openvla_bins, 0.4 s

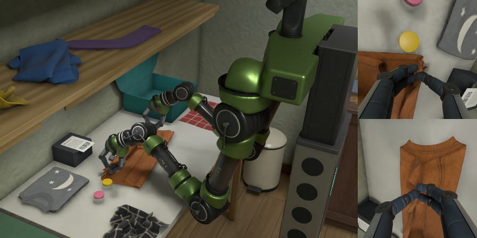R -122 30 1887, -35 76 54, 92 39 5, 0, tips 0 -5 141, 12 7 144, -12 7 144. L -267 188 1664, -35 76 55, -91 -42 2, 0, tips 0 6 141, 12 -7 144, -12 -7 144. Base. Camera 1040, 3 -87 -49

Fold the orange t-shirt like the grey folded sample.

139 150 136 131 125 143 0 128 128 128 128 128 128 128 128 128 131 135 131 132 123 141 0 128 128 128 128 128 128 128 128 128 128 128 128
